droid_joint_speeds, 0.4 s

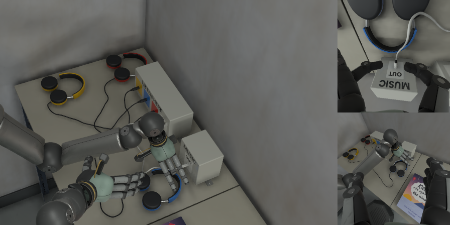R joints 86 45 -55 137 -67 -10 -145, 467 17 1259, 44 72 -54, 84 -54 -2, 126, tips 0 -75 145, 23 74 147, 0 74 147, -23 74 147. L joints 29 2 -4 91 13 -104 -83, 662 241 948, 29 0 -96, -27 96 -8, 40, tips 0 29 129, 23 -103 129, 0 -28 131, -23 -103 129. Torso joints 792. Base. Camera 458 -733 2374, 12 64 -76, 99 -11 6

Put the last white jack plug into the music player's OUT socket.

[0.00, 0.00, 0.00, -0.01, 0.00, 0.00, -0.01, 0.00, 0.000, 0.000, 0.000, 0.000, 0.000, 0.000, 0.000, 0.000, 0.000, 0.000, 0.000, 0.000, -0.32, 0.25, -0.37, 0.81, 0.06, -0.21, 0.34, 0.63, 0.000, 0.000, 0.000, 0.000, 0.000, 0.000, 0.000, 0.000, 0.000, 0.000, 0.000, 0.000, 0.000, 0.000, 0.000, 0.000]
